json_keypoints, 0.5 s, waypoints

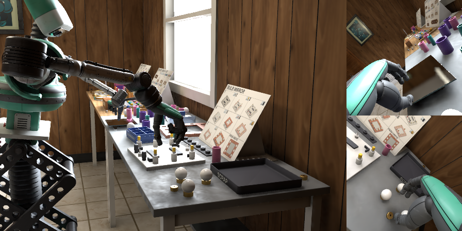R 442 -362 916, 0 0 -100, 99 17 0, 43, tips 15 18 124, 24 76 126, 6 76 125, -10 40 66, -21 39 60. L 408 519 839, 1 46 -89, 0 -89 -46, 32, tips 15 -23 124, 24 -70 125, 6 -70 125, -10 -40 66, -21 -39 60. Base. Camera 125 -1491 1222, 28 94 -19, 96 -28 -1
{"right": {"points": [442.3, -362.0, 1036.2, 411.0, -367.1, 916.2, 473.5, -356.2, 916.2], "thumb": [14.5, 17.6, 124.3], "index": [23.7, 76.2, 125.7], "middle": [6.5, 75.8, 125.2], "ring": [-9.9, 40.2, 65.7], "little": [-21.1, 38.7, 60.1]}, "left": {"points": [407.5, 464.3, 945.4, 408.4, 496.1, 826.8, 408.2, 542.4, 850.6], "thumb": [14.8, -23.3, 124.4], "index": [24.1, -70.3, 125.4], "middle": [6.3, -70.4, 125.4], "ring": [-10.1, -40.4, 66.0], "little": [-21.1, -38.8, 59.7]}, "base": [0.0, 0.0, 0.000]}

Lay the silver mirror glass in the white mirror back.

{"right": {"points": [442.7, -362.1, 1035.9, 411.5, -367.1, 915.9, 473.7, -356.3, 915.9], "thumb": [14.6, 17.4, 124.6], "index": [23.6, 76.2, 125.7], "middle": [6.5, 76.2, 125.6], "ring": [-9.9, 40.1, 65.1], "little": [-20.8, 38.6, 60.0]}, "left": {"points": [408.3, 461.7, 886.5, 410.1, 512.5, 774.7, 409.3, 554.4, 805.9], "thumb": [14.7, -23.4, 124.4], "middle": [6.3, -69.7, 125.6], "ring": [-10.1, -40.4, 65.3], "little": [-21.6, -38.8, 59.9]}, "base": [0.0, 0.1, 0.000]}
